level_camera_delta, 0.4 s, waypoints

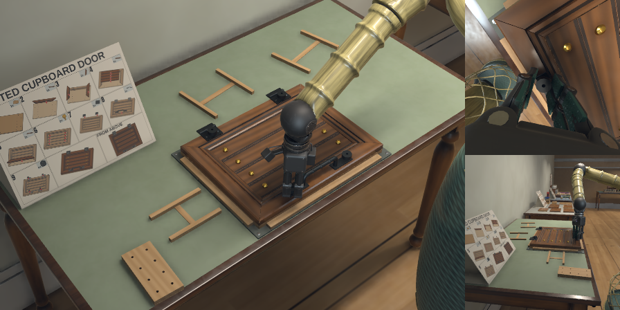R 165 1299 1199, 1 100 0, 11 0 99, 30. Base. Camera 1361, 1 70 71, 100 -1 0

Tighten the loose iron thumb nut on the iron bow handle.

R500500501500463501485 B500500500
